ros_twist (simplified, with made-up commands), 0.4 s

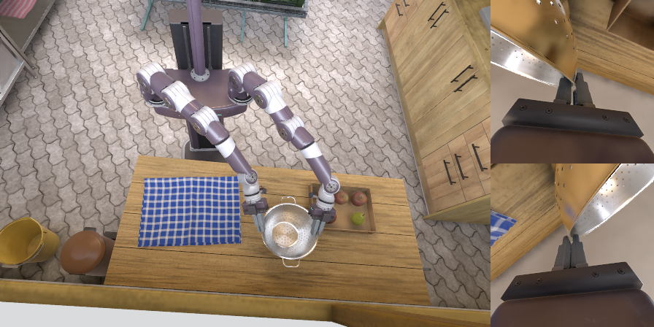R 669 229 144, 82 22 -52, 9 86 51, 6. L 701 461 131, 70 -19 -68, 11 98 -16, 11. Camera 868 51 1208, -42 12 -90, 9 99 9

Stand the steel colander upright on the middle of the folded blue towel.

right_twist: {linear: {x: -0.001, y: 0.000, z: -0.013}, angular: {x: 0.00, y: 0.00, z: 0.00}}
right_gripper: {position: 0.005}
left_twist: {linear: {x: 0.000, y: -0.001, z: -0.011}, angular: {x: 0.00, y: 0.00, z: 0.00}}
left_gripper: {position: 0.008}
